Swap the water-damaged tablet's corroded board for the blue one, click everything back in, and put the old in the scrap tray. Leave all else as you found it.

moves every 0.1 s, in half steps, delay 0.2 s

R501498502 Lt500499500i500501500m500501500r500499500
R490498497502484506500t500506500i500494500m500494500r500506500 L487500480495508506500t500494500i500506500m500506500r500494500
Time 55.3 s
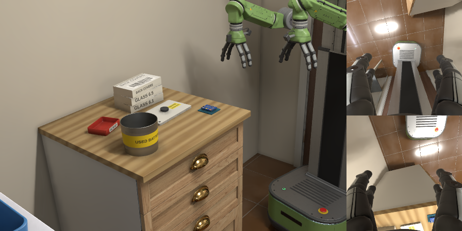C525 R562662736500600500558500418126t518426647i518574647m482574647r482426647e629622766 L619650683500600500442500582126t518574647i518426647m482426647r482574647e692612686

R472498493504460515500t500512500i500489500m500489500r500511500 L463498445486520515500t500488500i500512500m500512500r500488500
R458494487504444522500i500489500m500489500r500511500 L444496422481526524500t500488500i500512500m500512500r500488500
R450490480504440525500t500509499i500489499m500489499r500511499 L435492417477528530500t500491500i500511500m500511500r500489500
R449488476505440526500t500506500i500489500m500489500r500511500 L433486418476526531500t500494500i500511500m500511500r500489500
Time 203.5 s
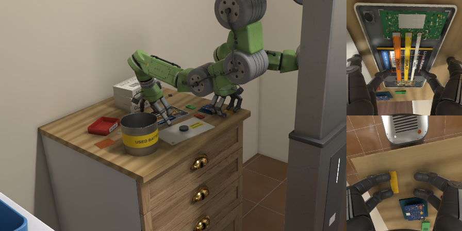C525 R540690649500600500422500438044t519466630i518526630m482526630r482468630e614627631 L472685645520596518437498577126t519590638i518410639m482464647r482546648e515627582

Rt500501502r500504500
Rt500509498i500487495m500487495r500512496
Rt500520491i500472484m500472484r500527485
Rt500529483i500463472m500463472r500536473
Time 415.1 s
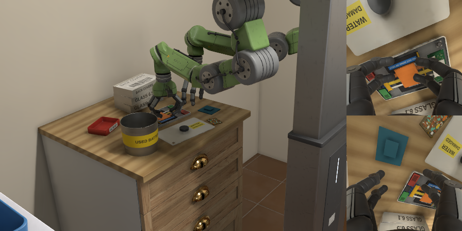C525 R508676661490599491468488406088t518447647i518551647m482551647r482448647e586620640 L480683638500600500402500481036t519527631i518474630m482474630r482526631e527624576

R499502516500460507500 L520500473500538500500
R499502516502462509500 L520500473500538500500
R499502516503462508500 L520500473500538500500
R499504516505462506500 L520500473500536500500
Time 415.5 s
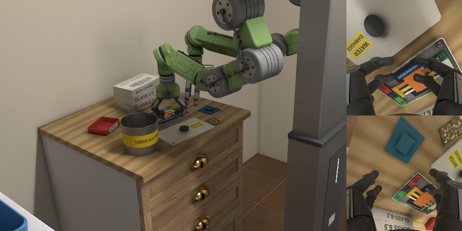C525 R507676665488599488499488401103t518440647i518559647m482559647r482441647e585621642 L485682632500600500401500511036t519527631i518474630m482474630r482526631e531625571

R498504514505460506500 L520500473500536500500
R498502514506460508500 L520500473500538500500
R499502516506462508500 L518500471499538498500
R499502516504462509500 L520500470499538498500
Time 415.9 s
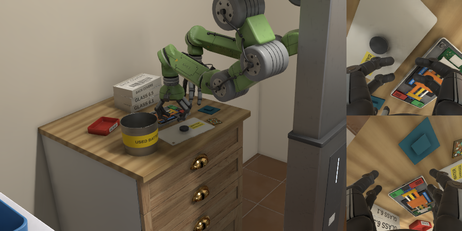C525 R506677669487598488528492404103t518440647i518559647m482559647r482441647e584623643 L488683626500600500407500538036t519527631i518474630m482474630r482526631e535626566

R499502516503462508500 L525498466500538500500
R499502516505462506500 L527498462500538500500
R499502516506462508500 L525500464498536501500
R498502514506464508500 L520500470498536501500
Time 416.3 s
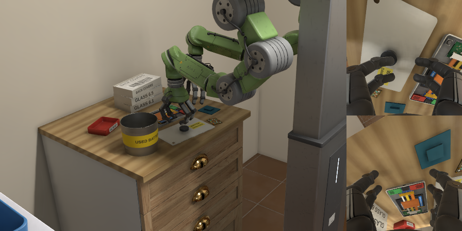C525 R505678672485598487553497416103t518440647i518559647m482559647r482441647e583625645 L493682619501600500421500561036t519527631i518474630m482474630r482526631e540627560

R499502508504476505500 L514502479500536500500
L509504488500534500500
L505502494500522500500
L503500498
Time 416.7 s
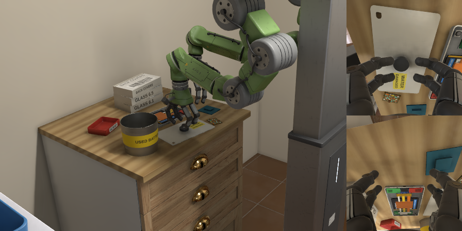C525 R505678674484598487565500424103t518440647i518559647m482559647r482441647e582626646 L495683616500600500437500577036t519527631i518474630m482474630r482526631e543628556

hold
hold
hold
hold
L503502498
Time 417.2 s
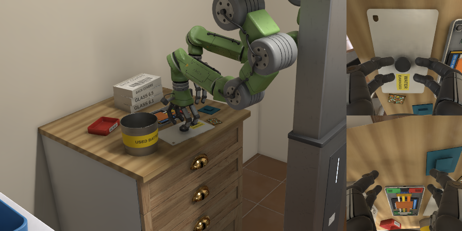C525 R505678674484598487565500424103t518440647i518559647m482559647r482441647e582626646 L496683615500600500439500580036t519527631i518474630m482474630r482526631e543628556

L506506498500498500500
L506508498
L506508498500496500500
L504512499
L504516499
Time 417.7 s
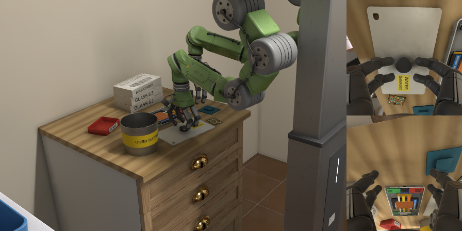C525 R505678674484598487565500424103t518440647i518559647m482559647r482441647e582626646 L496685615500600500438500578036t519527631i518474630m482474630r482526631e544629555

L502516499
L502516499
L502516499
L502516499
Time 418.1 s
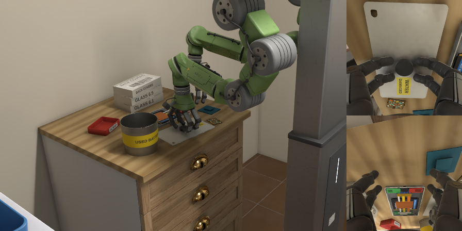C525 R505678674484598487565500424103t518440647i518559647m482559647r482441647e582626646 L497688615500600500438500578036t519527631i518474630m482474630r482526631e544630555

hold
hold
L502508499i500500501m500500501
Lr500500501
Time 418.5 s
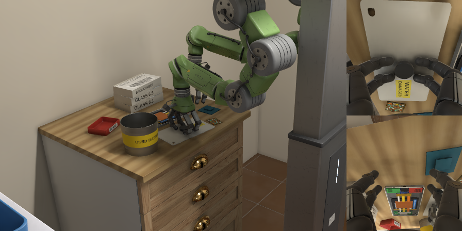C525 R505678674484598487565500424103t518440647i518559647m482559647r482441647e582626646 L496689615500600500438500578036t519526630i518474630m482474630r482526630e544630555

Lt500496501i500502501m500502501r500498501
Lt500495501i500504501m500504501r500496501
Lr500496501
Lt500497500i500504500m500505500r500495500
R502498499 Li500504500m500505500r500495500
Li500504501r500495501
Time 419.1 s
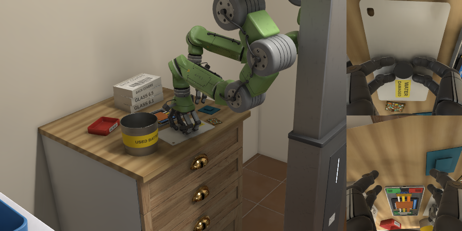C525 R505678674484598487565500424103t518440647i518559647m482559647r482441647e582626646 L496689616500600500438500578029t519522630i518477630m482477630r482523630e544630555

Lt500498501i500504501m500504501r500496501
Lt500498501i500504501m500504501r500496501
Lt500497501i500504501m500504501r500496501
Lt500497500i500504500m500504500r500495500
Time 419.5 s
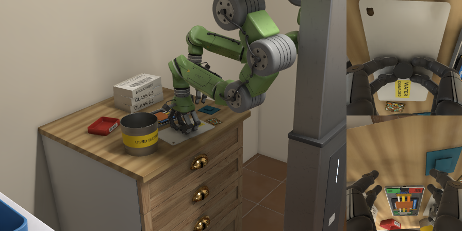C525 R505678674484598487565500424103t518440647i518559647m482559647r482441647e582626646 L496689616500600500438500578023t519520630i518481630m482482630r482517630e544630555

Lt500496500i500499500m500499500r500495500
Lr500495500
Lt500496500r500501500
Lt500497501i500499501
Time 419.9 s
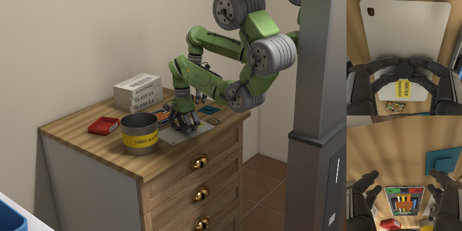C525 R505678674484598487565500424103t518440647i518559647m482559647r482441647e582626646 L496689616500600500438500578018t519516630i518482630m482483630r482514630e544631555

Lt500497501
Lt500501501i500500501r500500501
Lt500491495i500516492m500516492r500483491
Lt500482487i500529480m500529480r500470478
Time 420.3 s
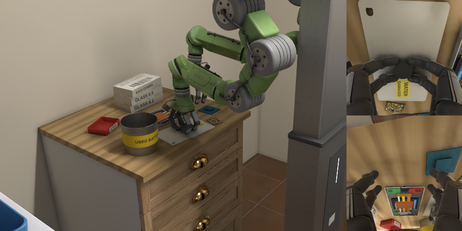C525 R505678674484598487565500424103t518440647i518559647m482559647r482441647e582626646 L496689616500600500438500578017t519514630i518481630m482482630r482514630e544631555

Lt500476480i500536469m500535469r500465467
Lt500478482i500533472m500533472r500467470
Lt500479484i500533474m500531475r500469473
Lt500479486i500533476m500526481r500475480
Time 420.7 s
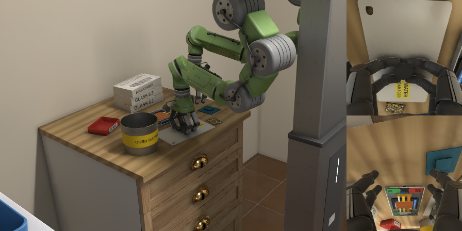C525 R505678674484598487565500424103t518440647i518559647m482559647r482441647e582626646 L496690615500600500438500578011t519511627i518484627m482491625r482505625e544631555

Lt500479485
hold
hold
Re500490500 L503490498t500479484i500533474m500526479r500475478e500486500
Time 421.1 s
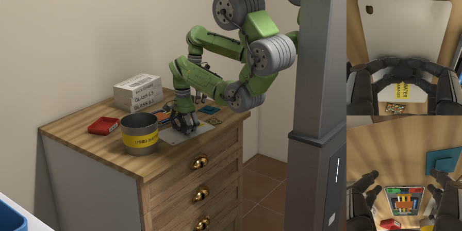C525 R505678674484598487565500424103t518440647i518559647m482559647r482441647e582626646 L496690615499600499438500578011t519511627i518484627m482491626r482505626e544631555

L502478499
L497470502
L493472510t500478481i500533472m500526480r500475479
L483480530
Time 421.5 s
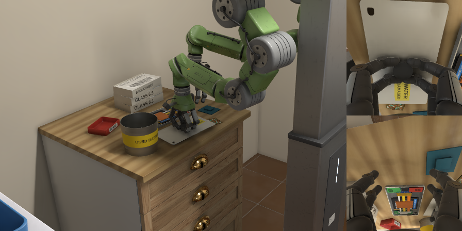C525 R505678674484598487565500424103t518440647i518559647m482559647r482441647e583624646 L496687615500600500438500578011t518512629i518484628m482491626r482504625e544628555

L469490551500498500500
L456498568
L449500579500498500500m500525482r500476481
L447500583500498500500
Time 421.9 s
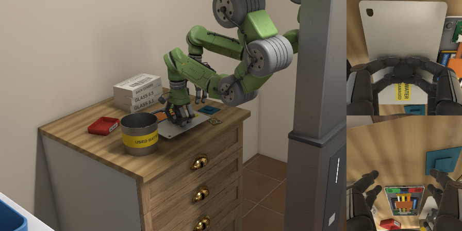C525 R505678674484598487565500424103t518440647i518559647m482559647r482441647e583624646 L490684625500600500437501578011t519511628i518484628m482492626r482504625e537628564

L447498583501496502500
L447500583
L449500576503498500500
L469498548i500534471
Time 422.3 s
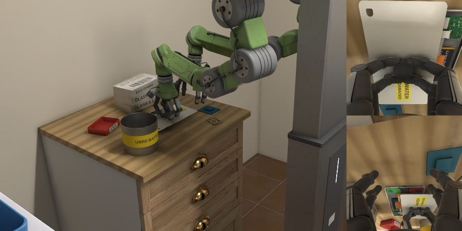C525 R505678674484598487565500424103t518440647i518559647m482559647r482441647e583624645 L479685642501600499435501576011t519511628i518484628m482492626r482504625e524626581

hold
hold
R503498498
hold
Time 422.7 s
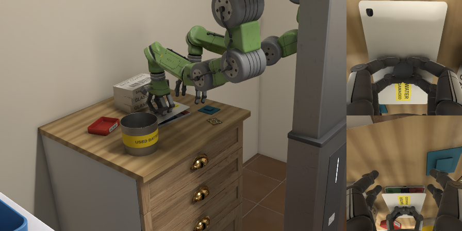C525 R505678674484598487565500424103t518440647i518559647m482559647r482441647e583624645 L474685649501600500435501576011t519511628i518484628m482492626r482504625e520624587

Lt499478481i500534470m500524483r500476483
L500502500500500503500
L500504500498500507500
L502508496494502509500
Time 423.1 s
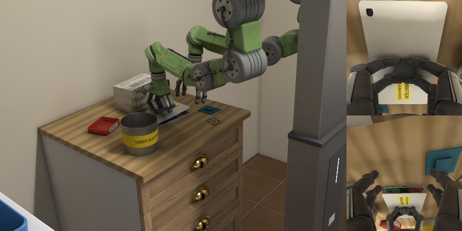C525 R505678674484598487565500424103t518440647i518559647m482559647r482441647e583624645 L474685649500600500435500576011t519511628i518484628m482492626r482504626e520625586

L502508496494502509500
L503506498
L502506499498502504500t499478479i500534469
L502506499
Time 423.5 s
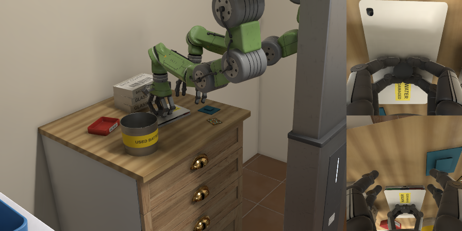C525 R505678674484598487565500424103t518440647i518559647m482559647r482441647e583624645 L474687648495600497436499577011t519511628i518484628m482492626r482504626e522626587

L502506499500500500500
L502506499
L502510499
L502512499m500524484r500477484
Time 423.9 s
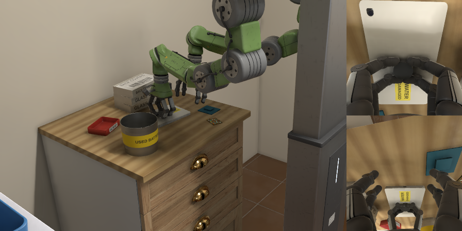C525 R505678674484598487565500424103t518440647i518559647m482559647r482441647e583624645 L474688648495600497436499577011t519511628i518484628m482492626r482504626e522626587

L502516496
L500522497
L500526497
L502528496t499479483i500534473m500526478r500474477
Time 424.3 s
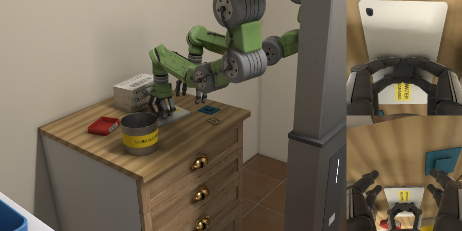C525 R505678673484598487565500424103t518440647i518559647m482559647r482441647e583624646 L474688648494600497436499577011t519511628i518484628m482492626r482504625e521626587

L503532498
L503534498
hold
L503530498
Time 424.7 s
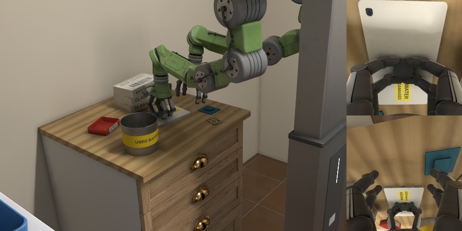C525 R506678673484598487565500424103t518440647i518559647m482559647r482441647e583624646 L474688648494600497436498577011t519511628i518484627m482491625r482504625e521626587

L503524498
L503518498
L503512498
L503504498
L503498498
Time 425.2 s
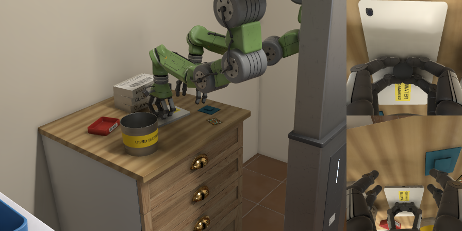C525 R505678673484598487565500424103t518440647i518559647m482559647r482441647e583625646 L474688648494600497436499577011t519511628i518484628m482491625r482504625e521626587

L503488498
L503478498
L502468499
L502466499
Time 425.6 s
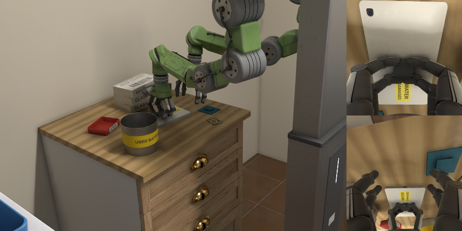C525 R505678674484598487565500424103t518440647i518559647m482559647r482441647e583625646 L474687648494600496436499577011t519511628i518484628m482491625r482504625e522626587

L502472499
L502482499
hold
hold
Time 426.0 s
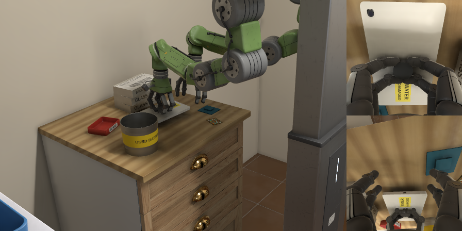C525 R505678674484598487565500424103t518440647i518559647m482559647r482441647e583624645 L474682648494600496436499577011t519511628i518484629m482491625r482504625e522624587

Lt499479481i500534471r500475478
hold
R504498499 L503496500
R525498524 L508498521498490501500
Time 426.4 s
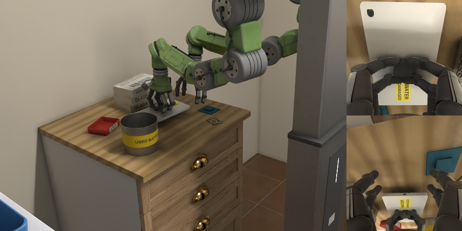C525 R505678674484598487565500424103t518440647i518559647m482559647r482441647e583624645 L474682648494600496436499577011t519511629i518484628m482491625r482504625e522624587

R553500553 L515502546498476501500
R550500550 L517506555500472503500
L515510549500476503500
R505498504 L510516530
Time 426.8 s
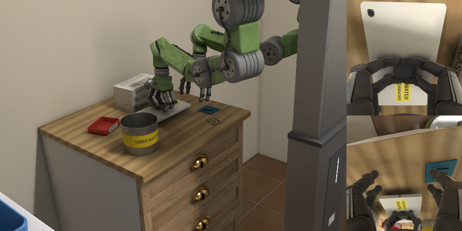C525 R513678682484598487565500424103t518440647i518559647m482559647r482441647e586625647 L477683657494600494426499567011t519511629i518484628m482491625r482504625e520622593

L504520509500496500500
L502516496
L500506497
L500504497
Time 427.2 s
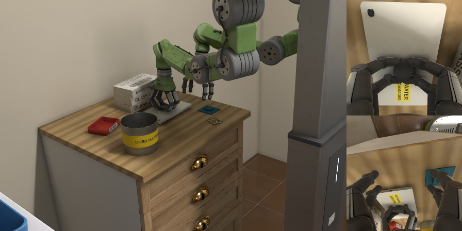C525 R513678682484598487565500424103t518440647i518559647m482559647r482441647e586625647 L477687660494600494423500564011t519511629i518484628m482491625r482504625e519622596

L502502499
L502500499
R502500499
hold
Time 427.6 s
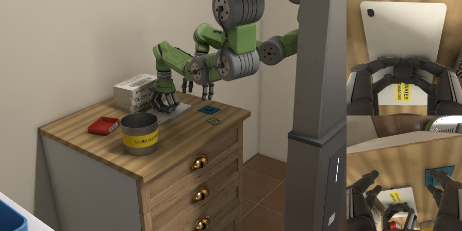C525 R513678682484598487565500424103t518440647i518559647m482559647r482441647e586625647 L477688660494600494423499564011t519511629i518484628m482491625r482504625e519622596

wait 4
R500498497
hold
hold
hold
L502500499t500486489i500524484m500518489r500483488
Lt500497498i500506498m500504498r500496498
Lt500501500i500501500m500501500r500499500
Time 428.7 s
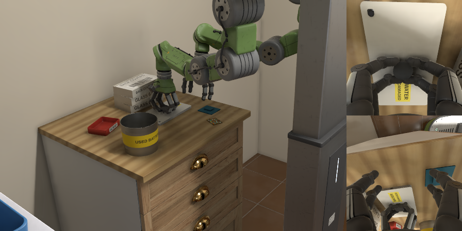C525 R513678682484598487565500424103t518440647i518559647m482559647r482441647e586625647 L477688660494600494423499564012t518512629i518484629m482491625r482504625e519622596

Lt501500500i500499500m500499500r500501500
Lt500501500
Lt500501499i500499499m500499499r500501499
Lt500508500i500494501m500492502r500511502
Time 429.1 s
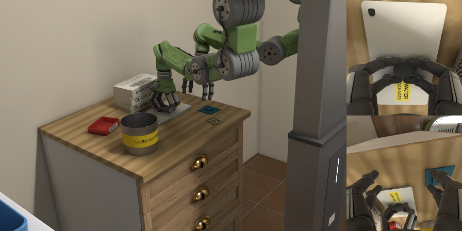C525 R513678682484598487565500424103t518440647i518559647m482559647r482441647e586625647 L477688660494600494423499564017t519514629i518481629m482489626r482506626e519622596

Lt500514501i500486501m500483504r500521504
Lt500521500i500478508m500473506r500531504
Lt500516502i500475510m500470508r500532504
Lt500507502i500477510m500472507r500527502
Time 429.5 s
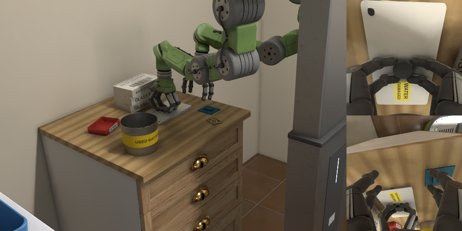C525 R513678682484598487565500424103t518440647i518559647m482559647r482441647e586625647 L477687660494600494423499564045t519531630i518470631m482474629r482527629e519622596

Lt500499502i500478508m500478505r500507502
Li500479507m500484504r500494501
Li500481506m500490503r500489501
L507520490m500496503r500492501
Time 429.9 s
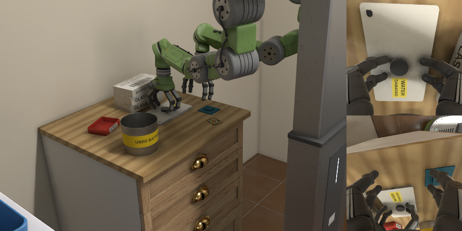C525 R513678682484598487565500424103t518440647i518559647m482559647r482441647e586625647 L477686661494600494423499564055t519533632i518462638m482454634r482539631e518621597

Li500483505m500500503
L507518490m500503502
L507502490t500501501m500505502
L506486488m500507501
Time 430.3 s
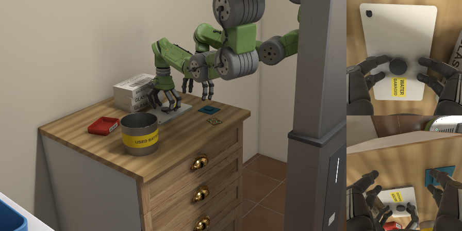C525 R513678682484598487565500424103t518440647i518559647m482559647r482441647e586625647 L477685661495600493423500564054t519533632i518462639m482453636r482533632e518621598

L503470488m500509498
L495456484i500501499m500510495
L488454467i500514495
L479454448i500518492
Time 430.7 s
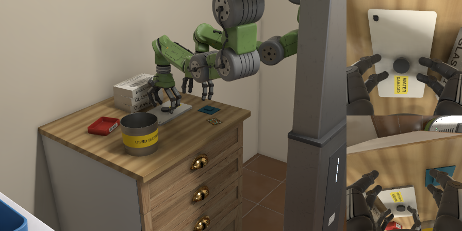C525 R513678682484598487565500424103t518440647i518559647m482559647r482441647e586625647 L476679658494600494423499564070t519534633i518448642m482464634r482533632e519620595

L473452435i500515491
L469448428i500509493
L466448425
L471456434
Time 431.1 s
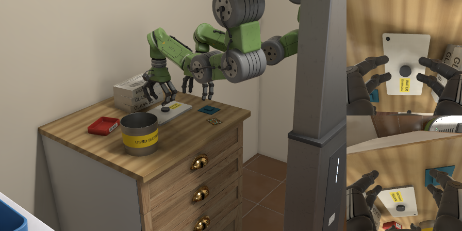C525 R513678682484598487565500424103t518440647i518559647m482559647r482441647e586625647 L471669645494600495423499564052t519534633i518466633m482467632r482533632e520618588

L485476464
L496492488t500499499
hold
hold
